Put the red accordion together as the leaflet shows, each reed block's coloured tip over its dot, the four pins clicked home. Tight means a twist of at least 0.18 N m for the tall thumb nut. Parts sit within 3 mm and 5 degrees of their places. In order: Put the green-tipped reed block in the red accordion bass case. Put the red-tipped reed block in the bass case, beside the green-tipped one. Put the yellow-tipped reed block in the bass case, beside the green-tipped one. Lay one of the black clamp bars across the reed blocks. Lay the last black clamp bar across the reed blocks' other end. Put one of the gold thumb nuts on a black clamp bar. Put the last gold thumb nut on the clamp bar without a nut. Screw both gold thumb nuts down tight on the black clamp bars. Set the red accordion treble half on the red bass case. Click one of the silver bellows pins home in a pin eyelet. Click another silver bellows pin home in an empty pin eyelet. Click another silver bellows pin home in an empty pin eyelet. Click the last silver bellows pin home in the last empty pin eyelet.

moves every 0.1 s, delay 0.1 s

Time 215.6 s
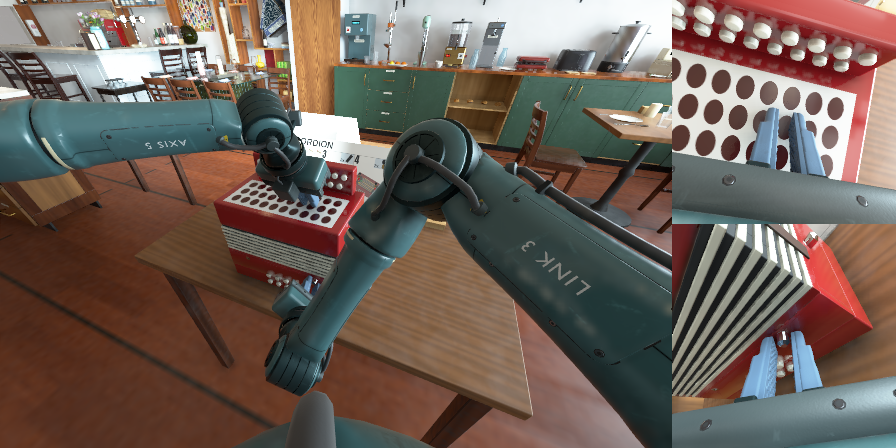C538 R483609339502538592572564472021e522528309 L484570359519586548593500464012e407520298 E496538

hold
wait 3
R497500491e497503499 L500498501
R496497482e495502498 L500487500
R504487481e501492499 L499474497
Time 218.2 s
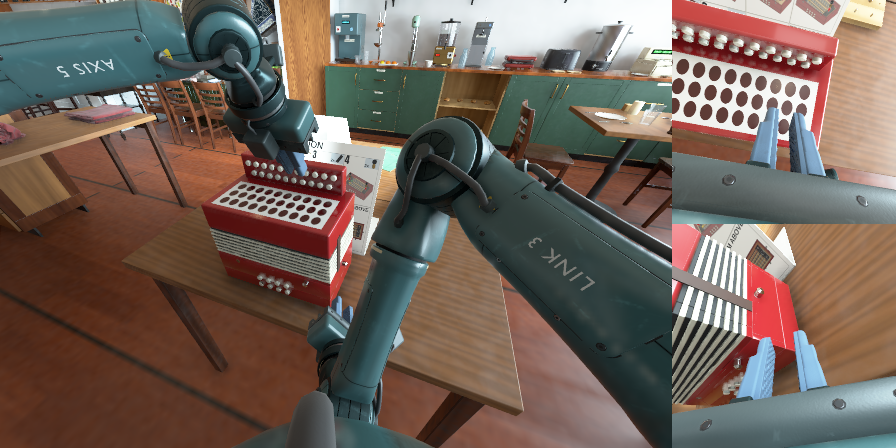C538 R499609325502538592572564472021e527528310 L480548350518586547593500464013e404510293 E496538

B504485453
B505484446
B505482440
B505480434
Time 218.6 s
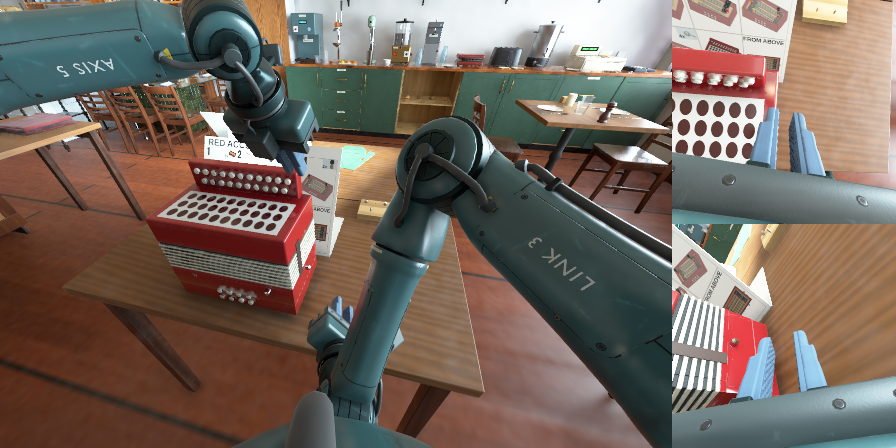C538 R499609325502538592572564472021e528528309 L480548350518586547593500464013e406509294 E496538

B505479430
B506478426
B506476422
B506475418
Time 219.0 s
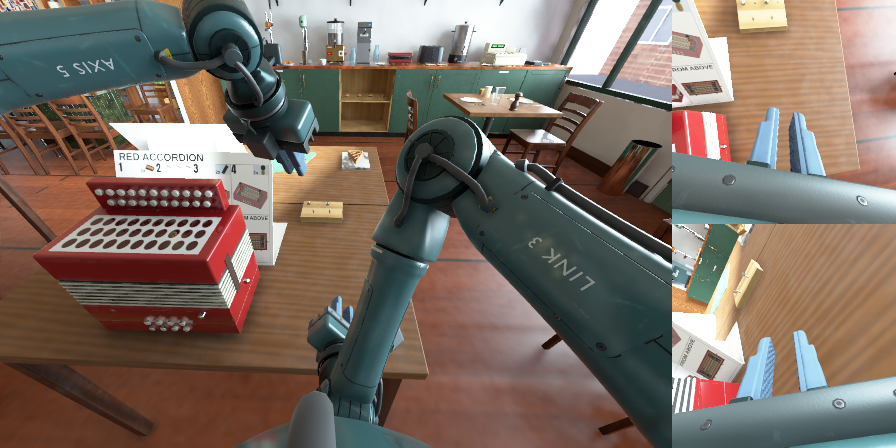C538 R499609325502538592572564472021e529528309 L480548350518587547593500464013e407509295 E496538

B506475416
B507475415
B507474415
B506474415
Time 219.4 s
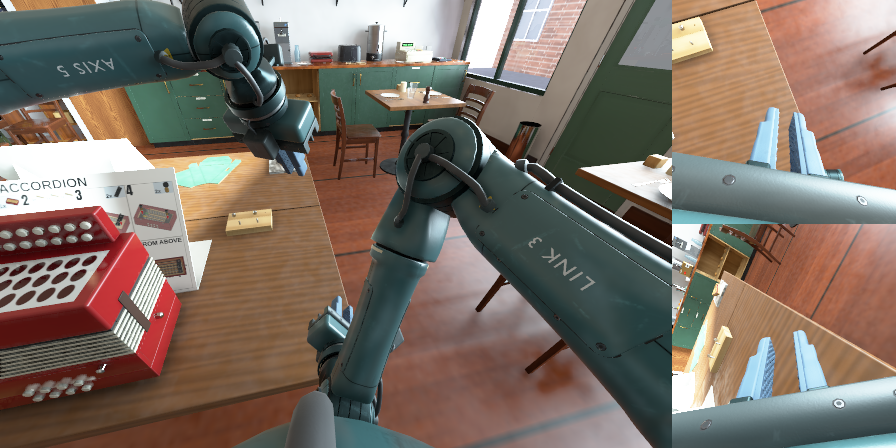C538 R499609325502538592572564472021e530528309 L480548350518587547593500464013e407509295 E496538

B506475418
B506476420
B506477422
B506478426
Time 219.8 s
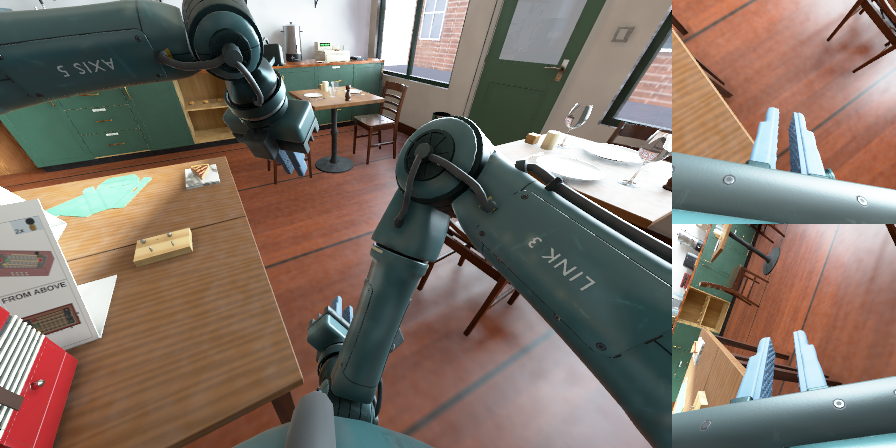C538 R499609325502538592572564472021e529528309 L480548350518587547593500464013e406509294 E496538

B506479431
B505480436
B505482441
B504484448
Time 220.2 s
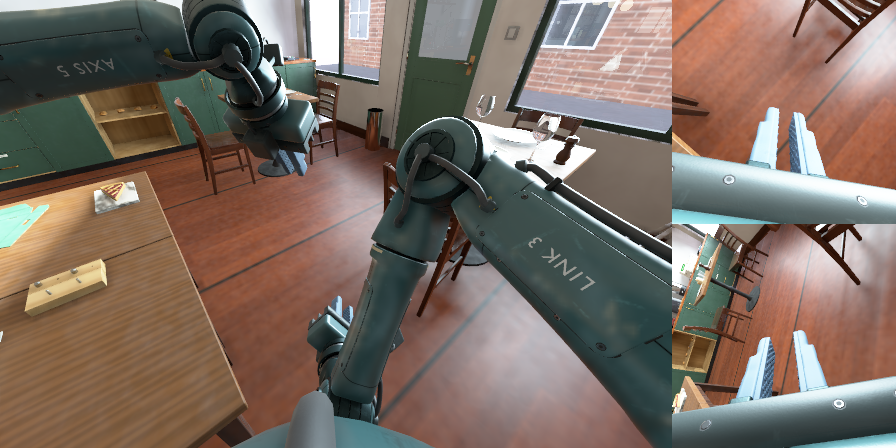C538 R499609325502538592572564472021e528528309 L480548350518587547593500464013e405509294 E496538

B504487454
B503489462
B503491470
B502493478
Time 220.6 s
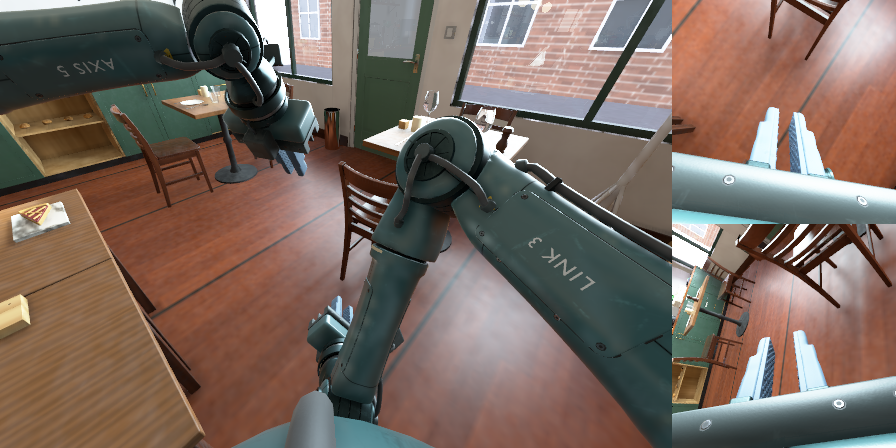C538 R499609325502538592572564472021e526528310 L480548350518587547593500464013e404509292 E496538

B501496486
hold
hold
hold
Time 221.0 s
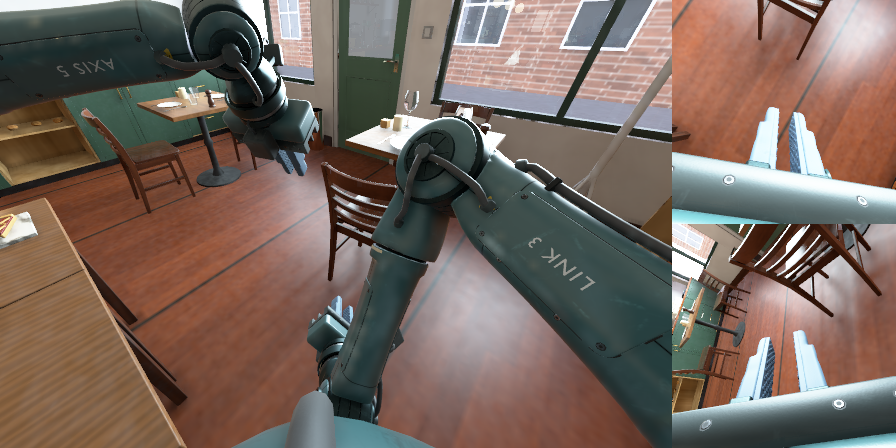C538 R499609325502538592572564472021e525528310 L480548350518587547593500464013e403509291 E496538

hold
hold
E507499
E528497
E559494
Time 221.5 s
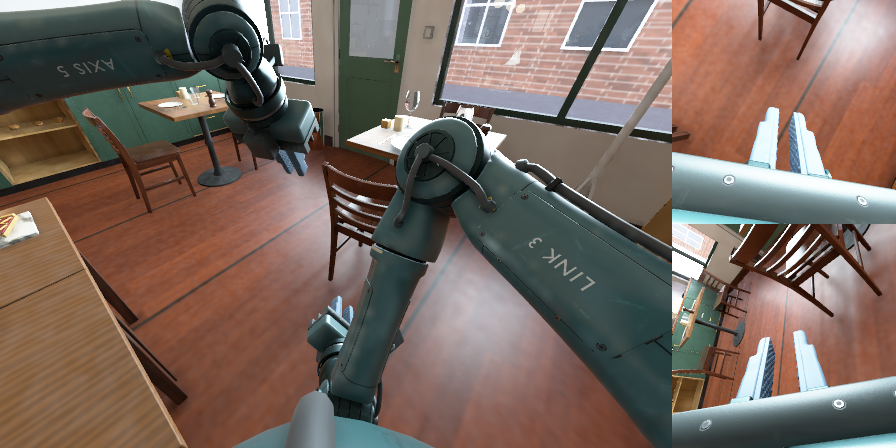C538 R501609325503538592571564471021e526528309 L482548350519586547593500463013e404510293 E497538

E593491
E622488
E641486
E649485
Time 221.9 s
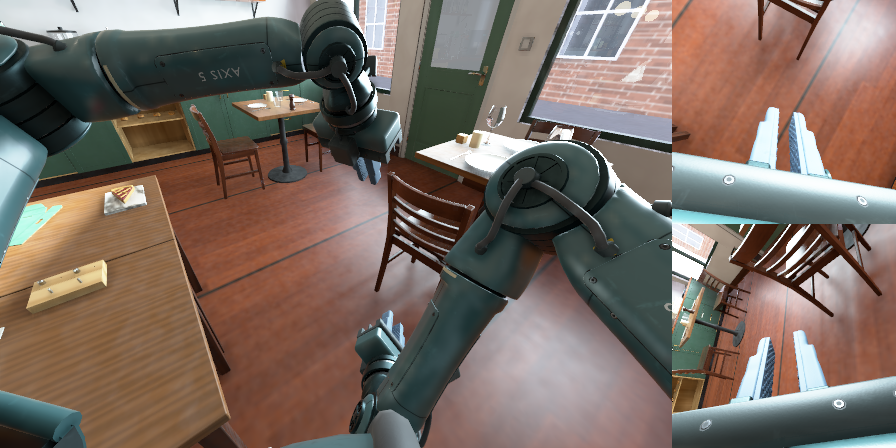C536 R537610316538538584555564446021e555529291 L529549346535586536572500430013e435510323 E519536

E645486
E629487
E601490
E565494
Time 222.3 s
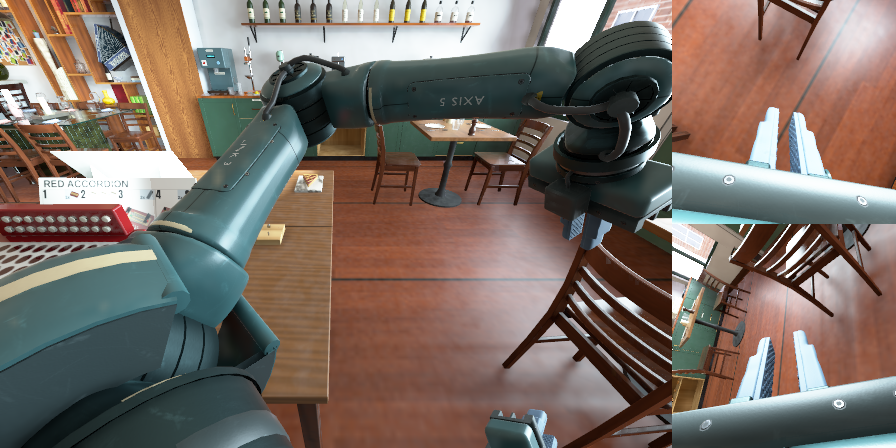C532 R579611277579538548515564424021e580530247 L590550307549586510520500402013e499512340 E553532

hold
hold
hold
hold
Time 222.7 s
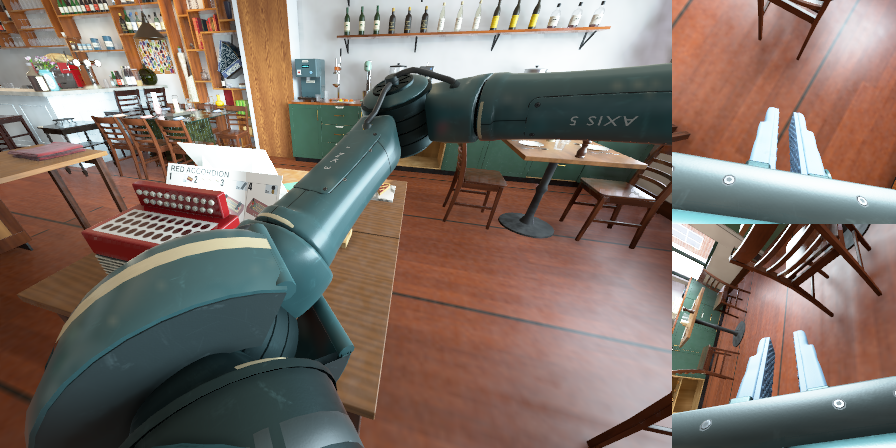C531 R586612263586538534502564423021e582530233 L602550290550586502503500400013e518512338 E563532

hold
hold
L493505510500503502514
L485510521501507504500
L478515532501510506500
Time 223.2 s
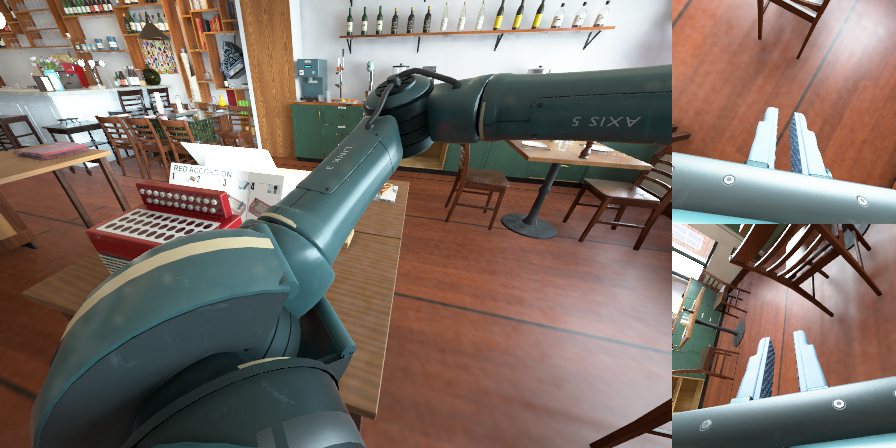C531 R586612263586538534502564423021e582530233 L600552293549587501500500400023e515514342 E563532

L474517537501512508500
L471519541501513509500
L471519542502514509500
L471520542502514508500
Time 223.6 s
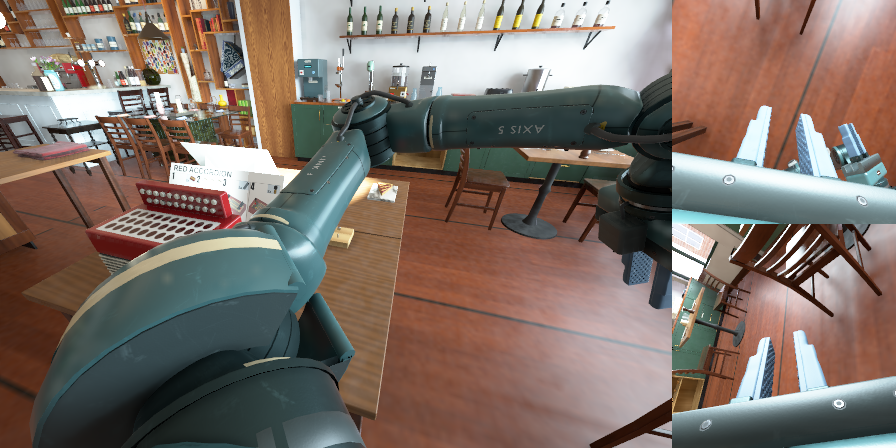C531 R586612262586538534502564423021e582530233 L589559309538592494483501402027e502522351 E563532

L471520542502513508500
L470519542502513509500e473510510
L470519543503514509500
L471519544504514508500
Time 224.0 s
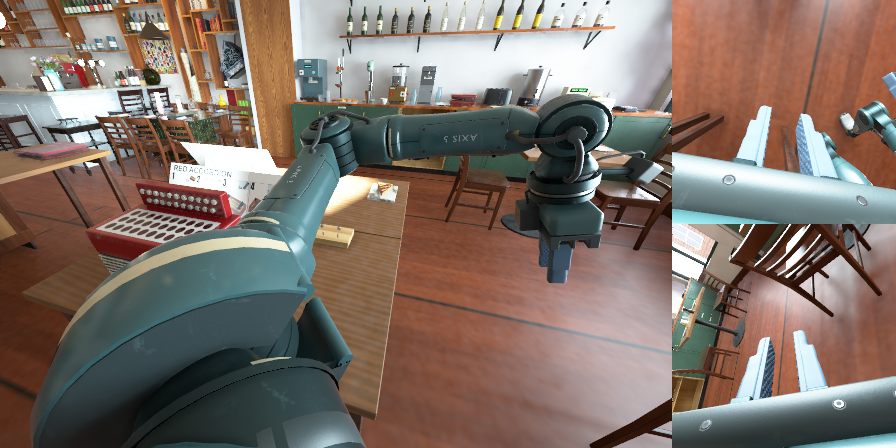C531 R586612262586538534502564423021e582530233 L576567327525596491463501407027e490527356 E563532

L471520543504513507500
L471519544504513507500
L471519544505514507500
L471519544506514507500
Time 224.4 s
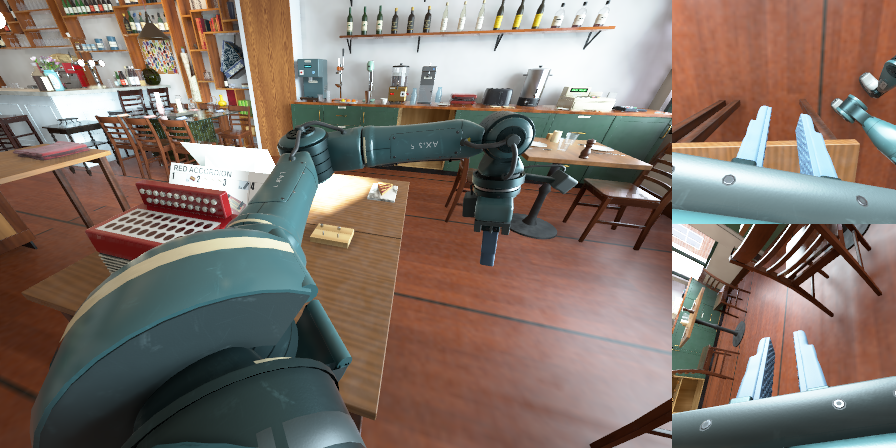C531 R586611262586538534502564423021e582530233 L563576346514599492445501416027e481532358 E563532

L471519544505514507500e483503501
L471518544505513507500e486504501
L471518545506513507500e486507501
L472519544507514506500e485506500
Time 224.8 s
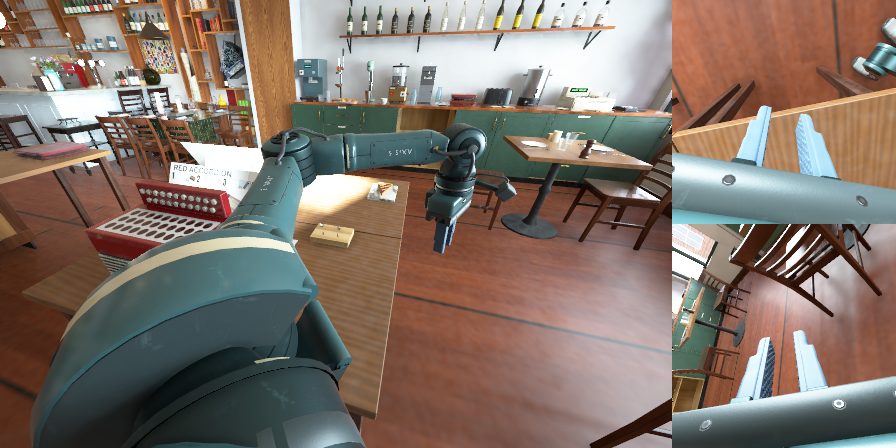C531 R586611262586538534502564423021e582530233 L551584364503600498430501429027e474535358 E563532

L472519545507514505500
L472517545507513505500
L473518545507513505500
L473519545508514504500
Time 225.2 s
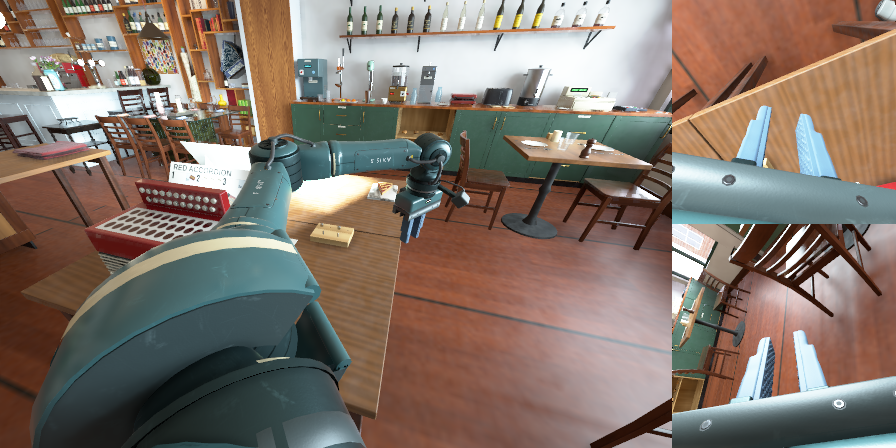C531 R586611262586538534502564423021e582529232 L539591384496600508417501444027e468537358 E563532

L472519545508514504500
L472518545508513504500
L473518546508513504500
L474518546508514503500
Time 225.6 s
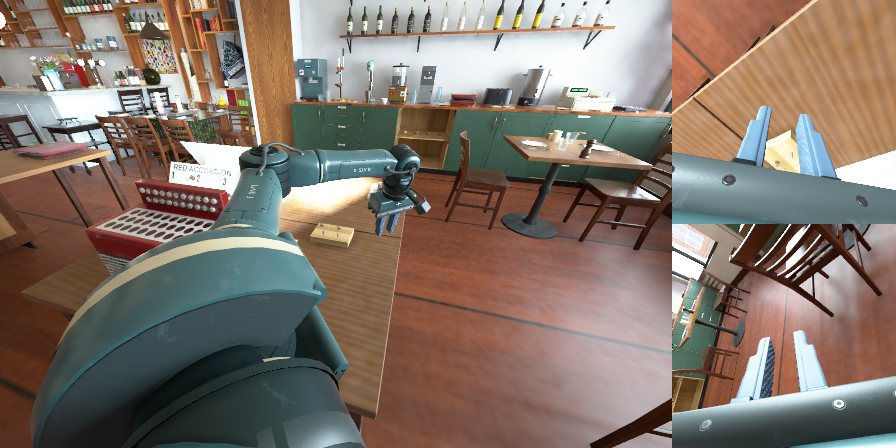C531 R586611262586538534502564423021e582529232 L527599403493598521407501462027e464540358 E563532

L473518545508514502500e491503499
L474518545508514501500e492502499
L474518545509513501500
L474518545509513501500
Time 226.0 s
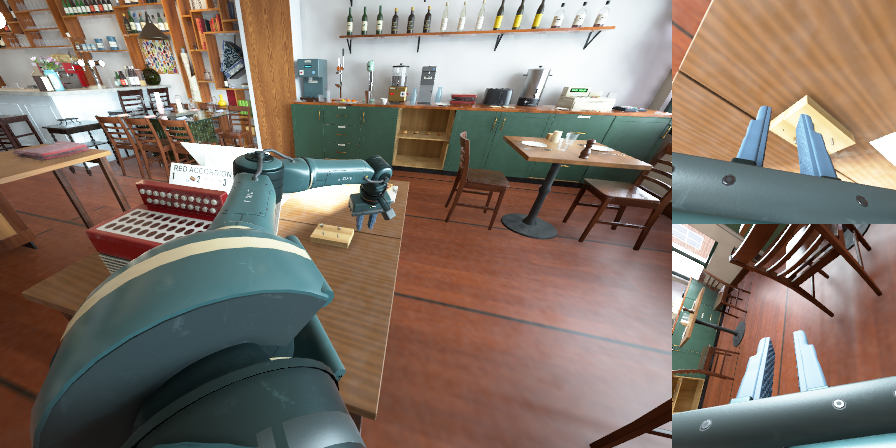C531 R586612262586538534502564423021e582530233 L515608422495594533402501482027e461542357 E563532

L475518545509514501500
L476517545508514500500
L477516542508513500500
L482513534507510500500
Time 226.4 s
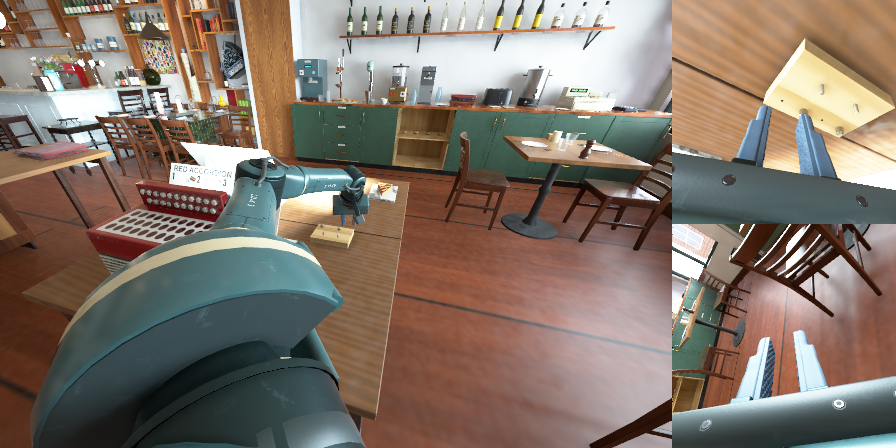C531 R586612262586538534502564423021e582530233 L504615441501590544400501502027e462546358 E563532

L487510525505508500500
L494505514
L499502505
L501500501501500500500
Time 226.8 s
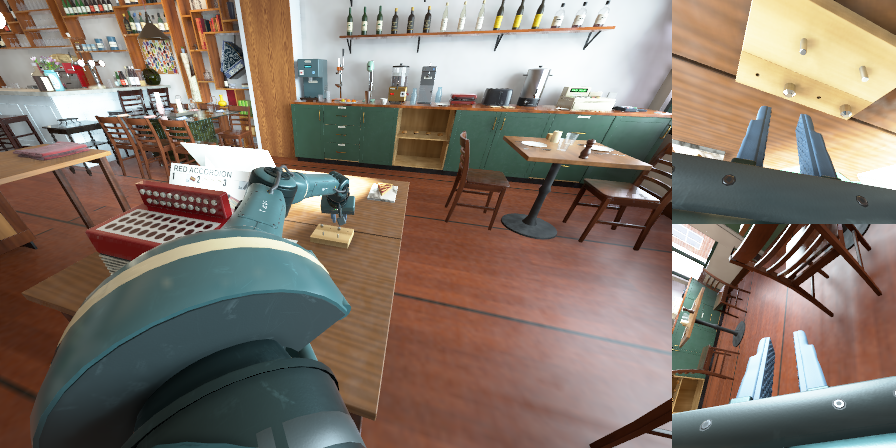C531 R586612262586538534502564423021e582530233 L499618450505587549401500511027e466549358 E563532

hold
hold
L499504496
L498509493500500500496
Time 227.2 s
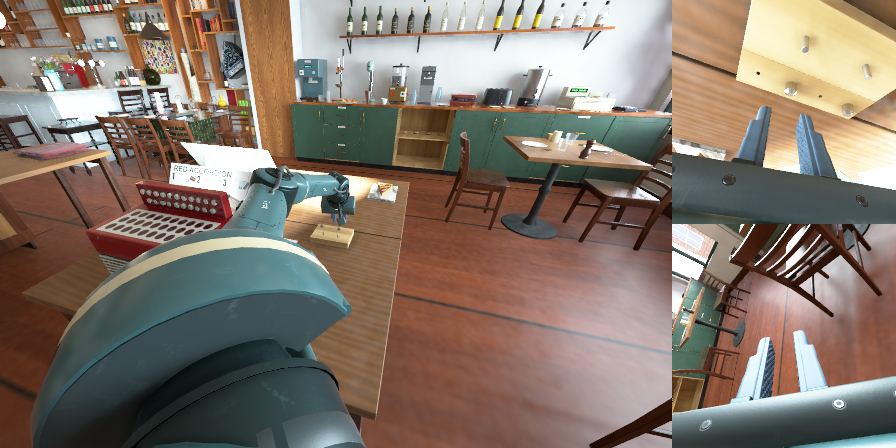C531 R586612262586538534502564423021e582530233 L499619450505586550401500511027e465548358 E563532

L498511494
L500511496
L501510498
L500509499
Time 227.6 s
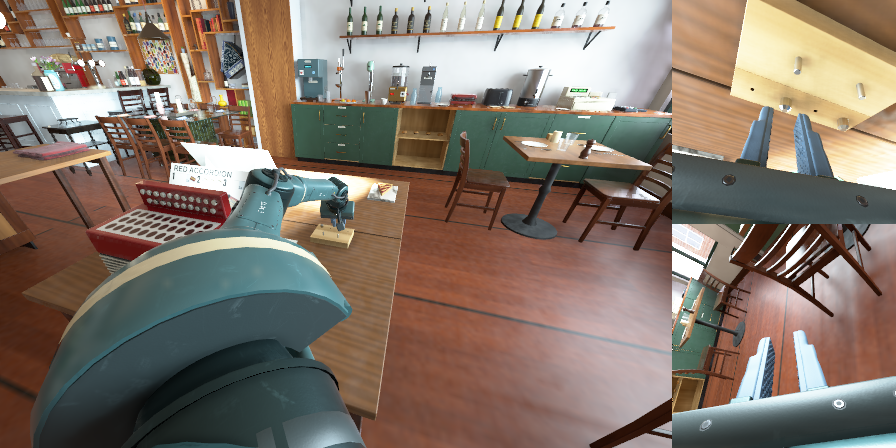C531 R586612262586538534502564423021e582530233 L499623448505586550401500511023e464549358 E563532

L500506500
hold
hold
hold
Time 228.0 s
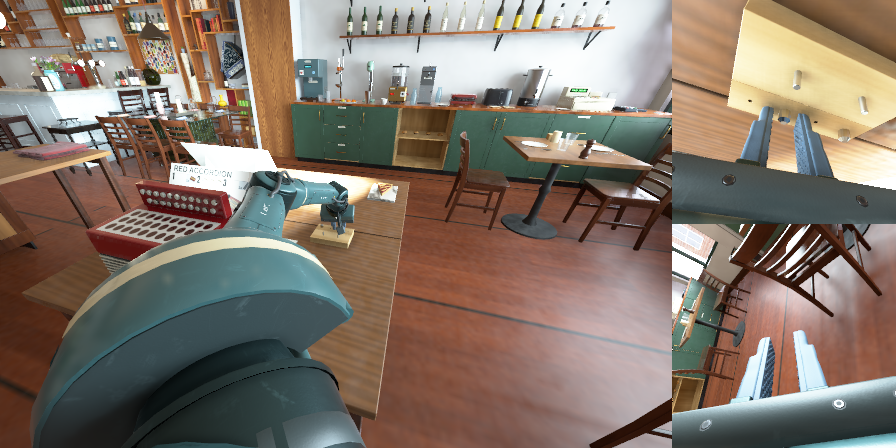C531 R586612262586538534502564423021e582530233 L499625448505586550401500511023e465550358 E563532

L500501501500500500497
L500501501500500500478
hold
hold
hold
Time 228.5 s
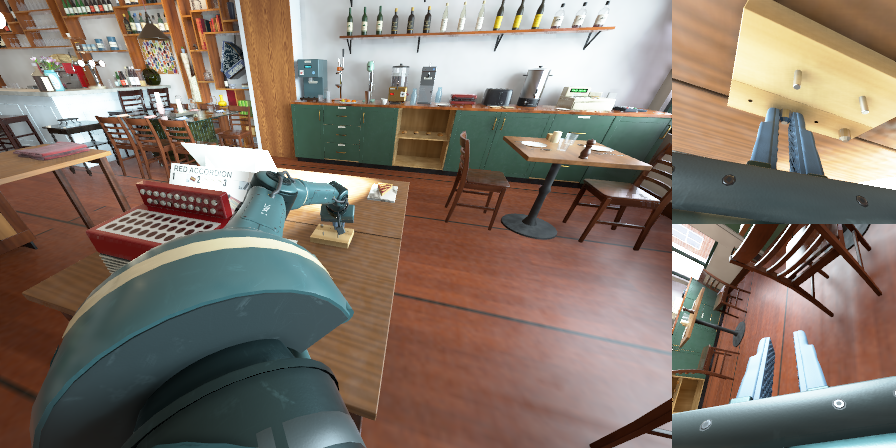C531 R586612262586538534502564423021e582530233 L499625448505586550401500511011e465550358 E563532

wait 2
R499497498500505503500 L500491500
R498494495501510506500 L500480500
R497490491501516510500 L499469499
R496488489501521512491 L498464497
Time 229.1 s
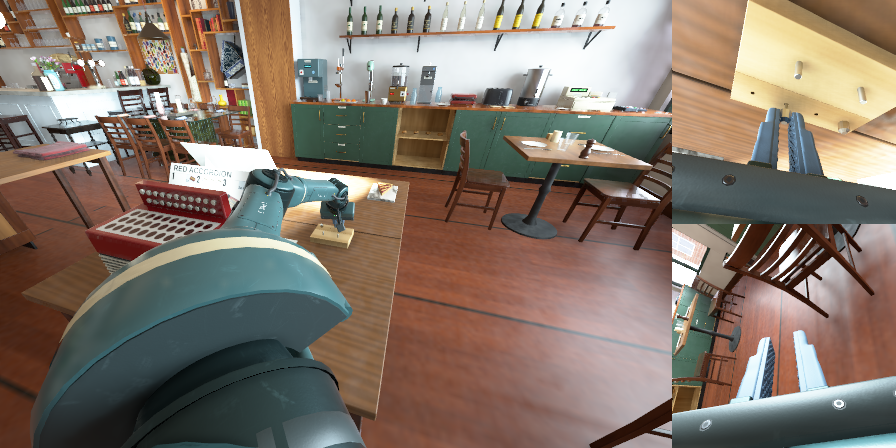C531 R586610261586543526491564424021e585529230 L499620448505586550401500511011e462547357 E563532

R496486488501523513500e509489485 L498457495
R495485488502524514500e506484486 L498451494
R496485485503525514500e505479485 L498447494
R499486482504525514500e506479481 L498445494
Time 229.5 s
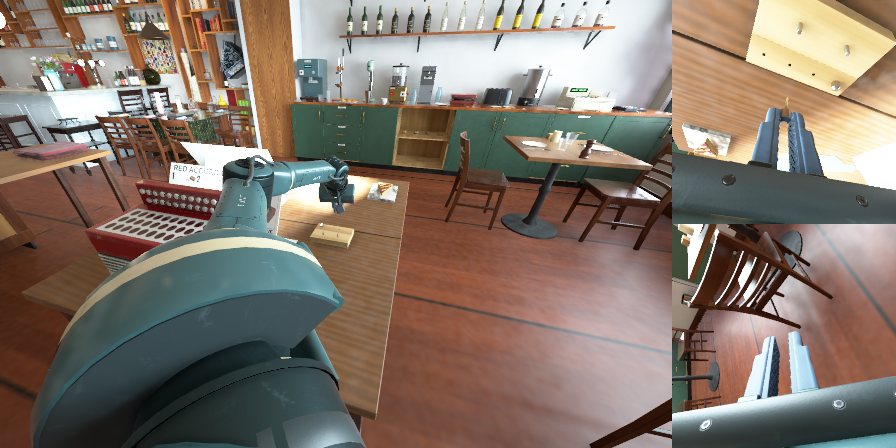C531 R584604256580560498453560435012e588522223 L498600446506586550401500511011e454542356 E563532

R503488477505525513500e513485472 L498446493
R508489473507525512500 L498446493
R513490468509525510500 L497446494
R516490466510525509500 L498446494
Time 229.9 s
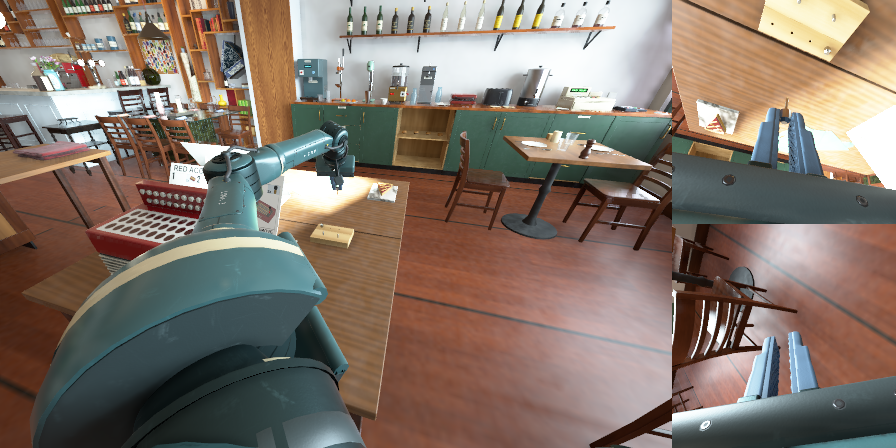C531 R586599246563575478423553463012e595517208 L497577443506586550401500511011e451539355 E563532

R517490465511525509500 L498446494
R518490465511525509500 L498446493
R519491465511524508500 L498447493e511483501
R521491465512525507500 L498450494
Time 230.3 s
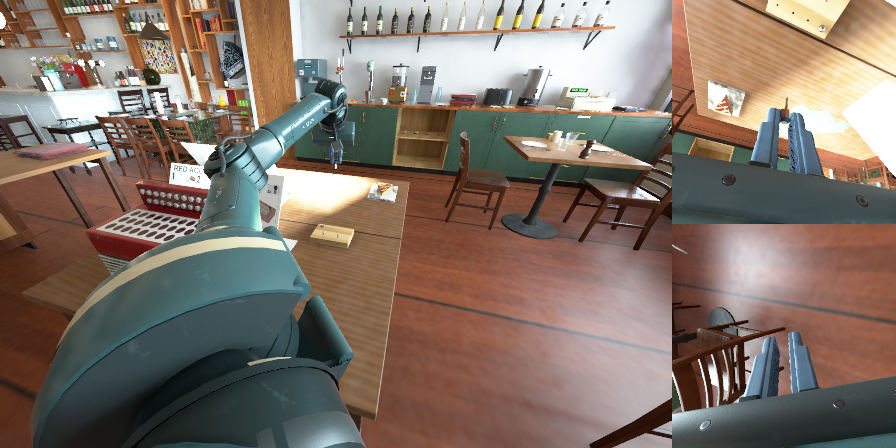C531 R593594231542586471410544503012e600516181 L496554440506587550401500511011e455534356 E563532

R526492465513525505500e497510433 L498458495
R532492466513525502500e492512436 L499470496
R537493468513524500500 L500484499
R540493469513524498500
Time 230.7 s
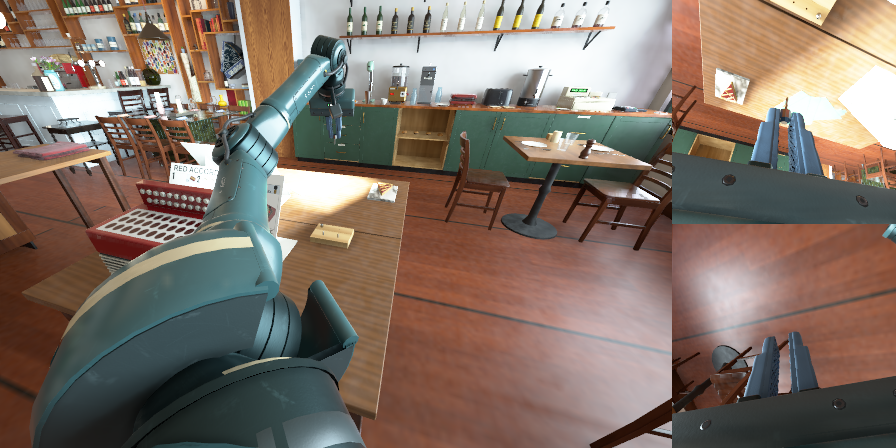C531 R605591216526594477416534543012e597520154 L495537438506587550401500511011e459528356 E563532

R541494469512524497500
R541494469512524496500 L500501500
R540494471512522496500
R537494473512521497508
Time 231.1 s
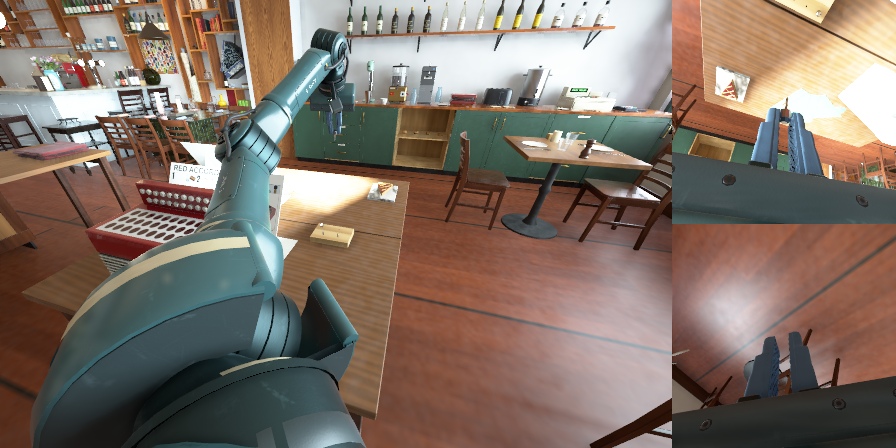C531 R622588203523596486438526574012e590526137 L496537439505586550401500511011e459528356 E563532

R530495478509517498500
R521497484506512498500
R511498492503506498500
R504499498
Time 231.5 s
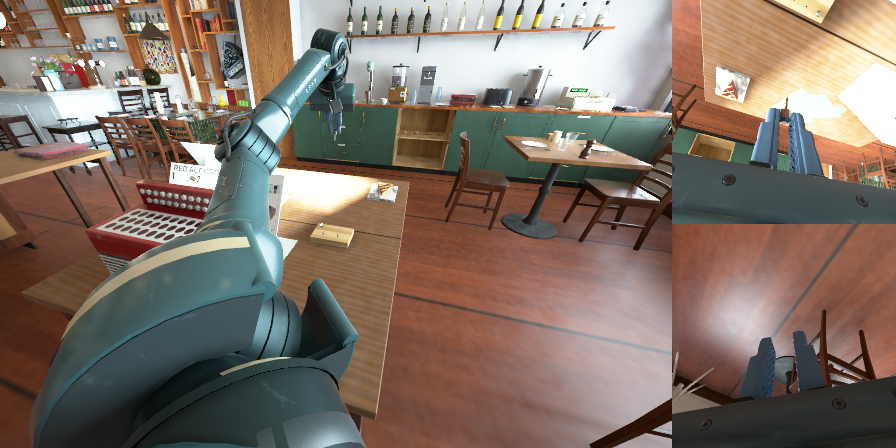C531 R634586195524597493457517589020e587529131 L496537439505587550401500511011e459528356 E563532

hold
R500500500500500500500
hold
hold
hold
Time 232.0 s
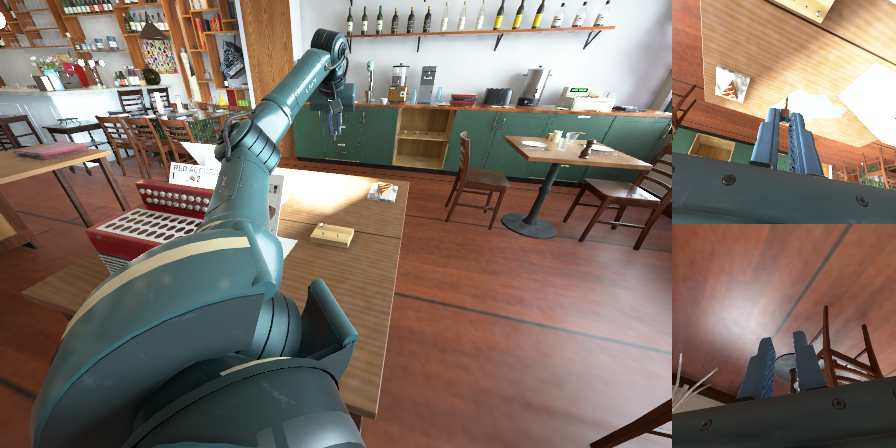C531 R634586195524597493458517589020e587529131 L496537439505587550401500511011e459528356 E563532

hold
hold
R499500501
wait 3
B499502504
B497506514
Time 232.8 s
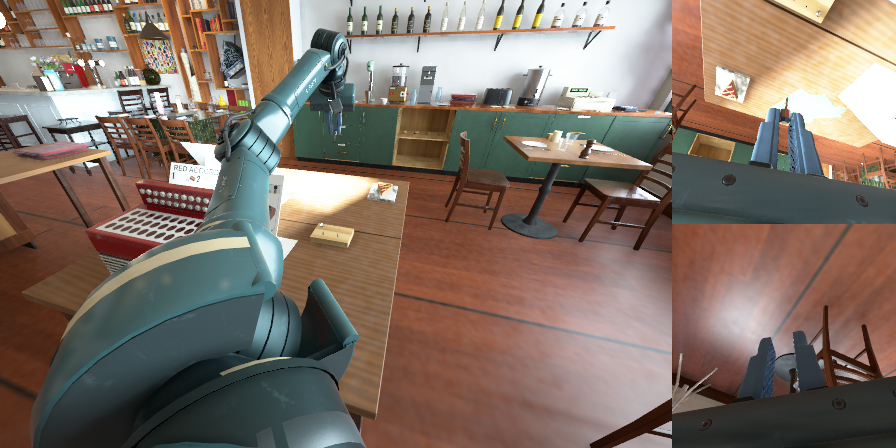C531 R634586195524597493458517589020e587529132 L496537439505586550401500511011e459528356 E563532

B493512529
B489518544
B485523556
B482527565
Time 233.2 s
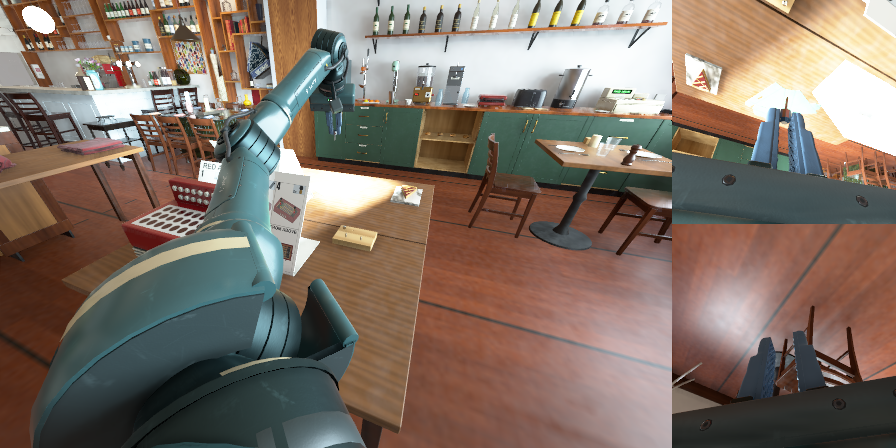C531 R634586195524597493458517589020e587529132 L495537439505587550401500511011e459528356 E563532

B481529571
B481529573
B481528572
R500500499 B482527567
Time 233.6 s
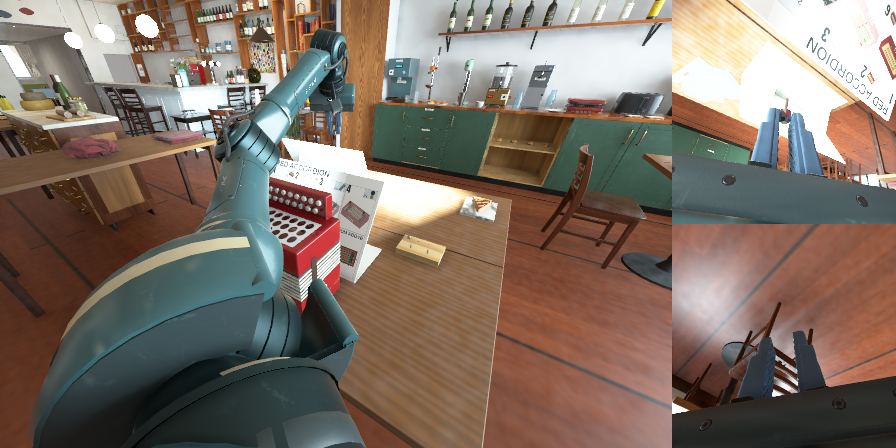C531 R634586195524597493458517589020e587529131 L496537439506587550401500511011e459528356 E563532

B484524558
B488519547
B492513534
B496507519
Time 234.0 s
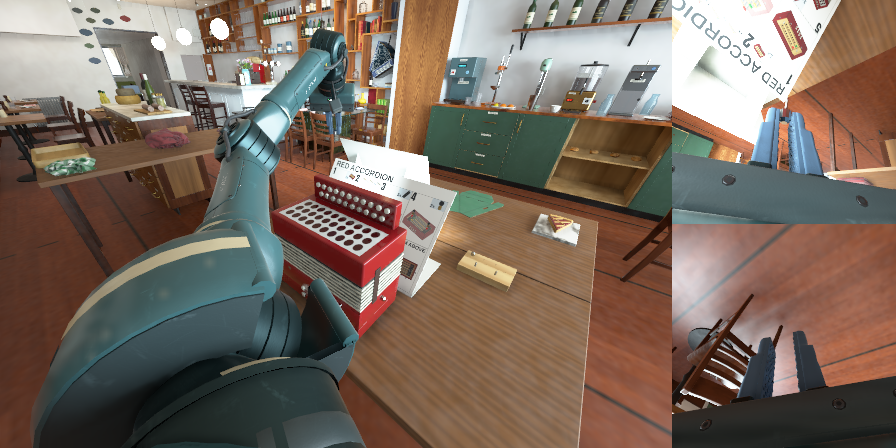C531 R634586195524597493458517589020e587529131 L496537439506587550401500511011e460528356 E563532

B499503507
B502504506
B505509513
B507515522
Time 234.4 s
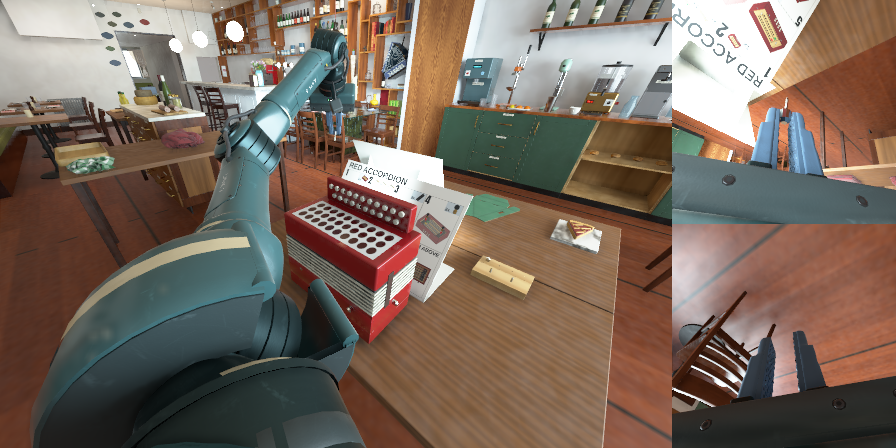C531 R634586195524597493458517589020e587529132 L496537439505586550401500511011e459528356 E563532

B509520529
B510524536
B512528542
B513532547
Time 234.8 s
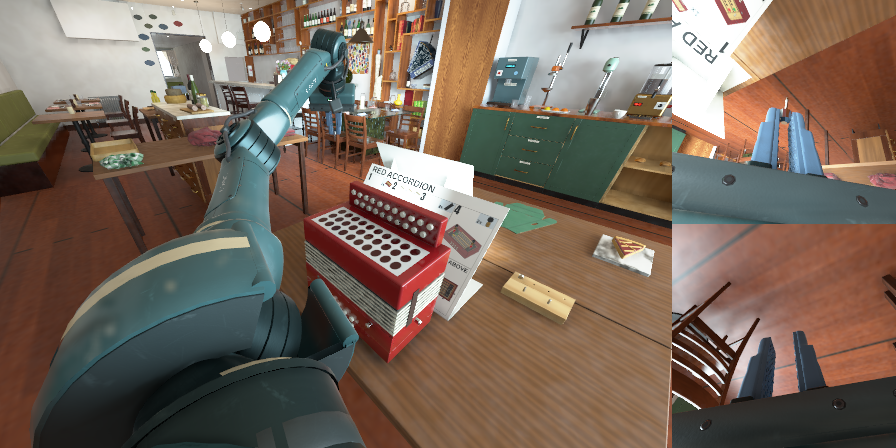C531 R634586195524597493458517589020e587529132 L496537439505586550401500511011e459528356 E563532

B514535551
B515537554
B516538557
B516539558
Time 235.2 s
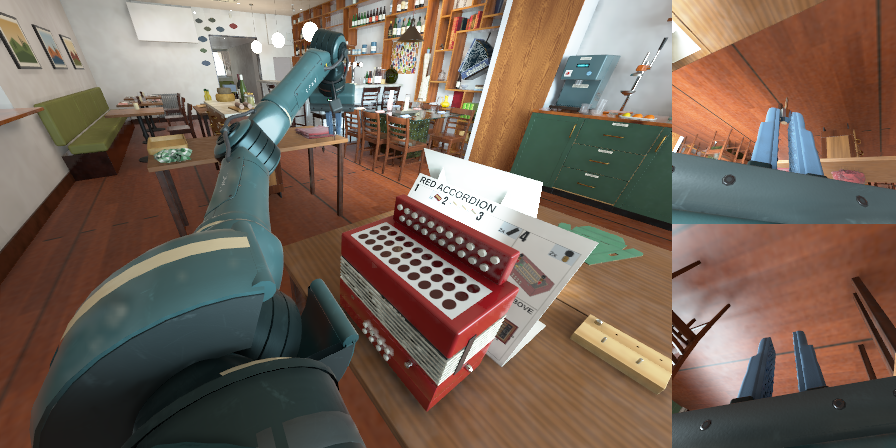C531 R634586195524597493458517589020e587529131 L496537439505586550401500511011e459528356 E563532

B516539557
B516538556
B515536554
B514534551
